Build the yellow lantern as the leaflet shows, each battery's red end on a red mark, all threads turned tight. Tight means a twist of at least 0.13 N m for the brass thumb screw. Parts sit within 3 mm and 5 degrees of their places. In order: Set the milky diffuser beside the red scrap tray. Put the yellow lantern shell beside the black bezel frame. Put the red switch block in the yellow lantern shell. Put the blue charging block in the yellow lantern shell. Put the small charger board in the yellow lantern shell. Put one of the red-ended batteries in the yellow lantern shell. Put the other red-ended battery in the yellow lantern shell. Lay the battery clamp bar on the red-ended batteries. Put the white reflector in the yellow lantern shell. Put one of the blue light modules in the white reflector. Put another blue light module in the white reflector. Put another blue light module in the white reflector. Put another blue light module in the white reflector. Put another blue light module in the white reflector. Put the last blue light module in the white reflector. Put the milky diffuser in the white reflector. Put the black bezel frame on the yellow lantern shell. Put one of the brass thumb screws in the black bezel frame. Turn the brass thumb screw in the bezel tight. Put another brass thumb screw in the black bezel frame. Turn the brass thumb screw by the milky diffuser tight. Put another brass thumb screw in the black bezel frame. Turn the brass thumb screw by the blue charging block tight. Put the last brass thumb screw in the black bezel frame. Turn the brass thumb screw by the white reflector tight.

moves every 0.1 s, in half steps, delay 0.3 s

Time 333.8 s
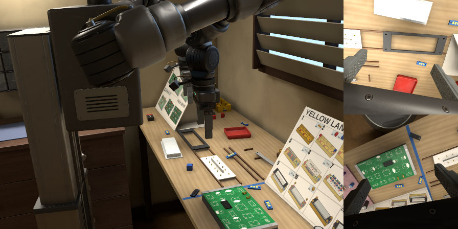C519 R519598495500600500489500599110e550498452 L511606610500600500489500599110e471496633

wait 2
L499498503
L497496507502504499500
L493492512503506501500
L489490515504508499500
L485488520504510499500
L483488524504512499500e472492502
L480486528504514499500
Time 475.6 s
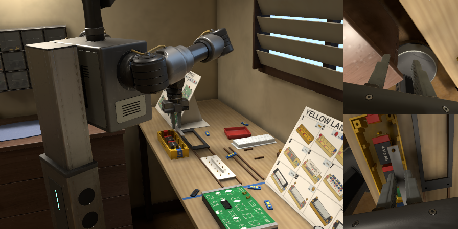C519 R493642617500600500596500527015e535548584 L441636661500600500581500442037e400542696

R502512499
hold
hold
hold
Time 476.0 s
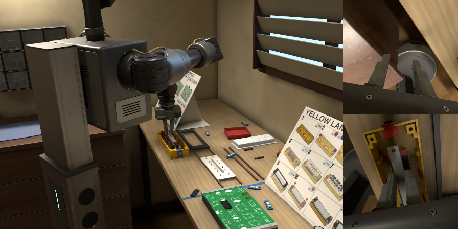C519 R489650619500600500596500527015e531553586 L441636660500600500581500442037e400542696

R500502500498500501500
R501504497
R501508497499500503500
R501508497
R500508500
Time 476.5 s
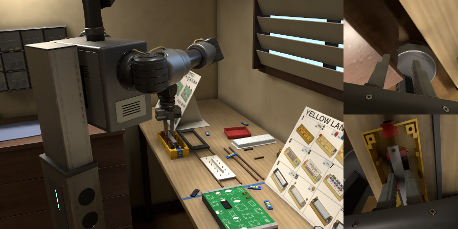C519 R489651619500600500596500527015e532554586 L441636660500600500581500442037e400542696

R500506500
R500504500
R500502500
R500502500
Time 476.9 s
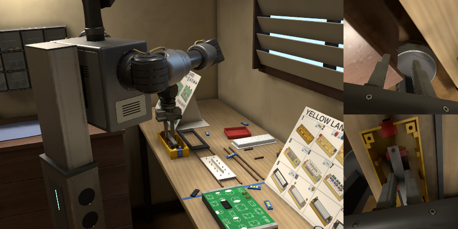C519 R489652619499600500596501527015e532555586 L441636660500600500581500442037e400542696

hold
R500504500
R500506500
R500510500
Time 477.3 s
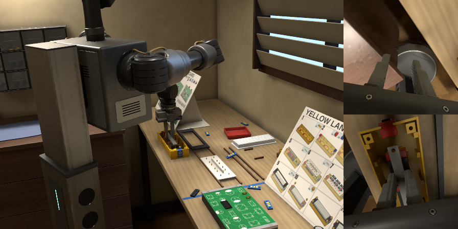C519 R489653619499600500596501527015e532555586 L441636660500600500581500442037e400542696

R500512500
R500510500
hold
R500500500
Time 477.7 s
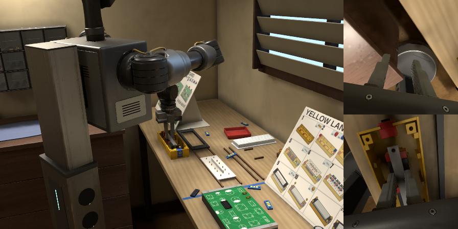C519 R489654619499600500596501527015e532557586 L441636660500600500581500442037e400542696

hold
hold
hold
hold
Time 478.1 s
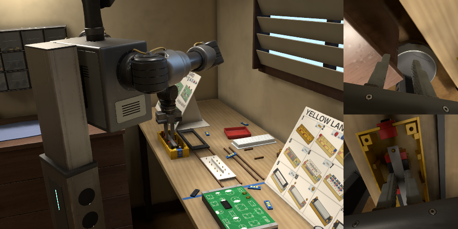C519 R489655619499600500596501527015e532557586 L441636660500600500581500442037e400542696

hold
R501500497498500501510
R501500497498500501508
hold
R500500500
hold
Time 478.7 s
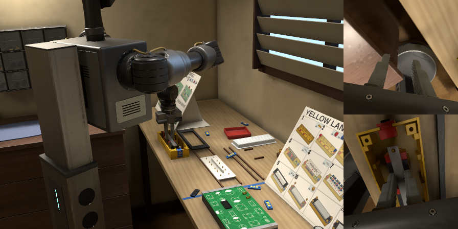C519 R489654619499600500596501527015e532557586 L441636660500600500581500442037e400542696

hold
R500476500
R502450496
R515426480
R532424459
R558444429
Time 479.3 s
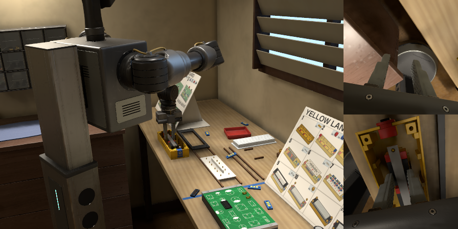C519 R489654619498600499596502527023e532556586 L441636661500600500581500442037e400542696

R575474408499500498500
R586494392
R590500390
R588498388500502500500e585490394
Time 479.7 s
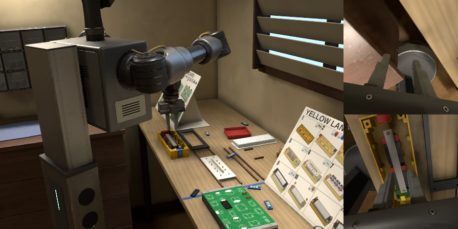C519 R496640610499600500596502527023e544546576 L441636661500600500581500442037e400542696

R587500390e577488389
R587500390
R585502394499500498500
R575512405
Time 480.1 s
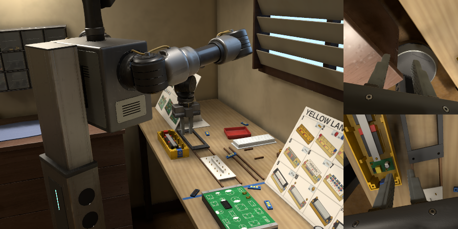C519 R510640593499600500596501527023e556545563 L441636661500600500581500442037e400542696

R564522420
R538532450
R519534475
R505524494
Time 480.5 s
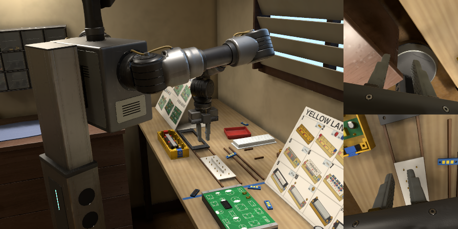C519 R526641573500600500596500526023e569544540 L441636660500600500581500442037e400542696

R502510499
hold
hold
hold
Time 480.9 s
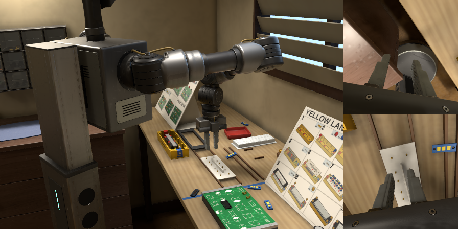C519 R531646566500600499596500526023e572549531 L441636660500600500581500442037e400542696

R500518500
R501536502502500499500
R500552500
R502550499
